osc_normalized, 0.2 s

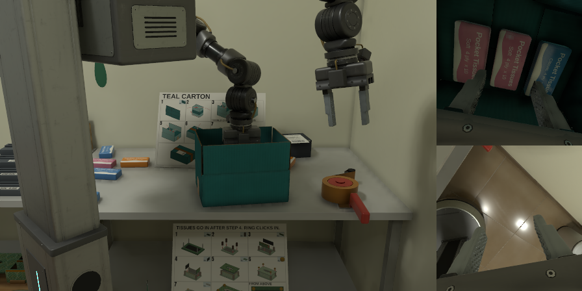R 398 -371 317, 3 -19 -98, 14 -97 19, 63. L 455 0 101, 0 -1 -100, 80 -60 1, 60. Base. Camera -384 -771 517, 66 69 -30, 72 -69 -1

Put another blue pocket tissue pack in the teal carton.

[0.000, 0.000, 0.000, 0.000, 0.000, 0.000, -0.14, -0.004, 0.008, 0.360, 0.008, 0.000, 0.014, -0.31, 0.000, 0.000, 0.000]
